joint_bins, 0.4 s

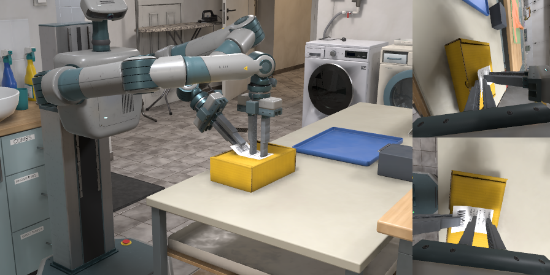R joints 102 6 -96 62 103 -91 -32, 715 5 87, 0 0 -100, 100 -6 0, 28. L joints 114 14 -116 125 -135 81 28, 643 9 97, 82 -4 -57, 57 -4 82, 8. Torso joints 529. Base. Camera 1522 -1307 570, -58 76 -28, 79 61 0

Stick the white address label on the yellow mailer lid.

128 128 128 128 128 128 128 56 131 131 131 140 131 132 132 18 128 128 128 128
